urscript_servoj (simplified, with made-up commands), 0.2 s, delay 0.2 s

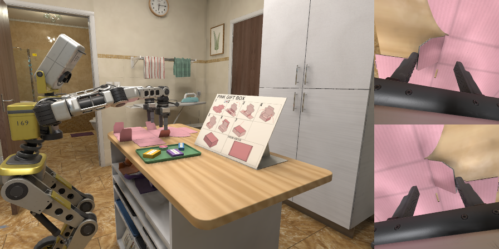R joints 103 -1 -113 26 -61 91 25, 611 -89 69, 0 4 -100, -1 -100 -4, 70. L joints 105 11 -115 36 -62 89 21, 612 168 68, 0 -4 -100, 0 -100 4, 70. Torso joints 283. Base. Camera 167 -1319 319, 43 88 -18, 90 -44 0
right: servoj([1.8008, -0.0166, -1.9799, 0.4455, -1.0661, 1.5872, 0.4294])
right: rq_move(92)
left: servoj([1.8399, 0.2007, -2.0061, 0.6263, -1.0735, 1.5540, 0.3645])
left: rq_move(92)
set_torso([0.283])
set_base([0.000, 0.000, 0.0000])

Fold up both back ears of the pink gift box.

right: servoj([1.7868, 0.1527, -1.9452, 0.6165, -1.0435, 1.4994, 0.4206])
right: rq_move(93)
left: servoj([1.8017, 0.3103, -1.9727, 0.6674, -1.0486, 1.5064, 0.3006])
left: rq_move(93)
set_base([0.000, 0.000, 0.0001])
